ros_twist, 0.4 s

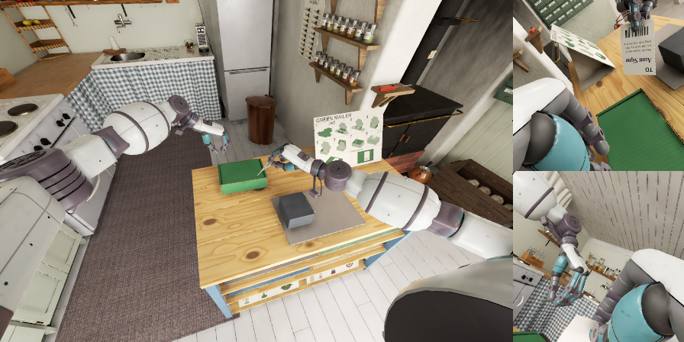R 645 -212 229, 58 47 -67, 54 39 74, 0, tips 21 54 151, 25 68 154, 9 55 79. L 817 -4 193, 0 -10 -100, -3 100 -10, 9, tips 21 -42 153, 30 -72 155, 6 -72 155. Base. Head -13 45. Camera 105 -19 751, 69 -16 -71, -22 -97 0

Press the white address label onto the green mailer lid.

right_twist: {linear: {x: 0.094, y: 0.100, z: 0.003}, angular: {x: 0.01, y: 0.00, z: -0.69}}
right_gripper: {position: 0.000}
right_thumb: {thumb_x: 0.002, thumb_y: -0.003, thumb_z: 0.000}
right_index: {index_x: 0.000, index_y: 0.000, index_z: 0.000}
right_middle: {middle_x: 0.000, middle_y: 0.003, middle_z: -0.002}
left_twist: {linear: {x: 0.000, y: 0.000, z: 0.000}, angular: {x: 0.00, y: 0.00, z: 0.00}}
left_gripper: {position: 0.005}
left_thumb: {thumb_x: 0.000, thumb_y: -0.012, thumb_z: 0.002}
left_index: {index_x: 0.000, index_y: 0.002, index_z: 0.002}
left_middle: {middle_x: 0.000, middle_y: 0.004, middle_z: 0.002}
cmd_vel: {linear: {x: 0.000, y: 0.000}, angular: {z: 0.000}}
head: {pan: 0.00, tilt: 0.00}
